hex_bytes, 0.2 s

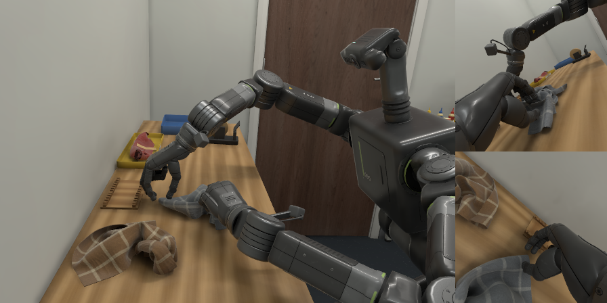R -144 402 839, -2 100 -2, -99 -2 -15, 23, tips 15 28 124, 24 66 126, 6 66 125, -10 40 66, -22 39 59. L 2 392 762, -24 67 70, 40 72 -56, 18, tips 15 -31 124, 24 -63 125, 6 -63 125, -10 -40 66, -22 -39 59. Base. Camera 1231, 2 32 95, 100 -6 0

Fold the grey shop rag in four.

7FF801811800800800C37800800800800800800800800800800800800800800800800800800800800800DFB8037BD7F87FE8437FC8008427FF800800800800800800800800800
